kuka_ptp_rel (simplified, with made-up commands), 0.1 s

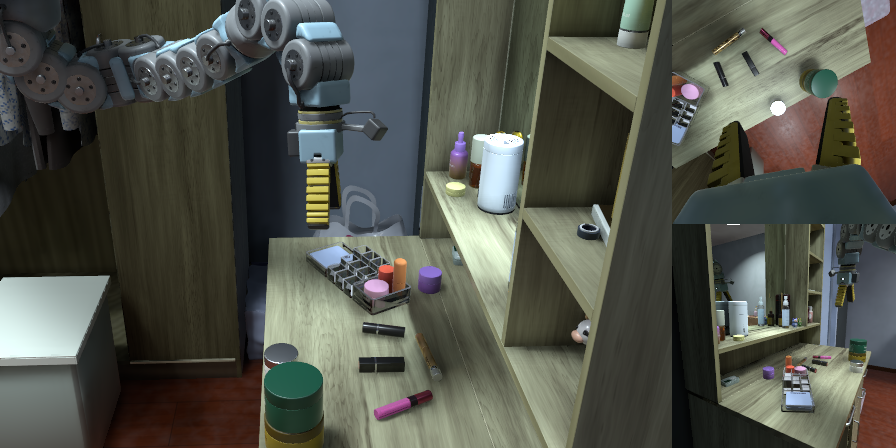R joints -52 34 26 7 -18 -38 137, 794 98 294, 18 -11 -98, 55 -81 19, 92. Torso joints 131. Base. Camera 1449 -599 761, -60 66 -45, 74 68 1

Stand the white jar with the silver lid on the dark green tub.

PTP_REL {A1 -1.78, A2 -1.05, A3 1.21, A4 0.76, A5 1.54, A6 0.18, A7 -3.58}
